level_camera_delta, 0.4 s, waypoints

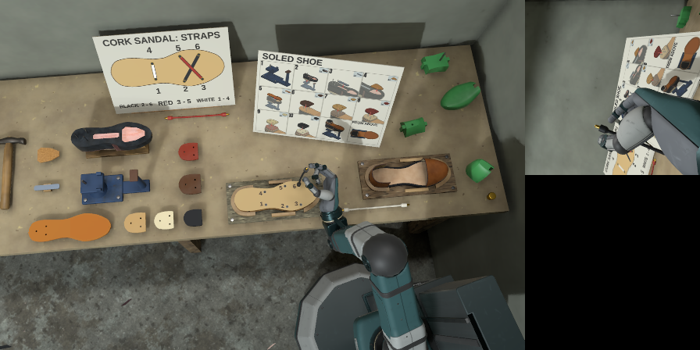R 136 1286 379, -75 -59 31, 39 -1 92, 15, tips 15 25 124, 15 68 125, 6 44 74. Base. Camera 1482, 0 96 28, 100 0 0

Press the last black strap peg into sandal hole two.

R494490505500500500501t500500500i500500500m500500500 B500500500
